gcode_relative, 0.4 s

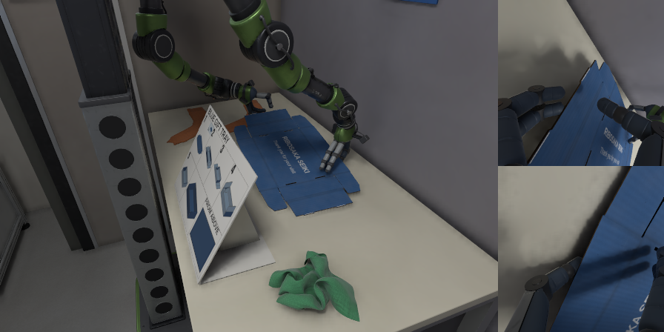R 570 -103 18, -13 -7 -99, -86 -49 15, 85, tips 0 -3 143, 12 99 132, -12 99 132. L 437 245 102, 74 -20 -64, 38 -66 65, 40, tips 0 29 129, 12 -28 130, -12 -28 131. Base. Camera -3 -937 625, 24 81 -53, 95 -30 -4

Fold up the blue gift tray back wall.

T1 M100 (thumb) 0.0 -0.3 -0.9
T2 G91 G1 X0.6 Y-0.5 Z-16.4 A0.8 B2.4 C-1.8 S39.3
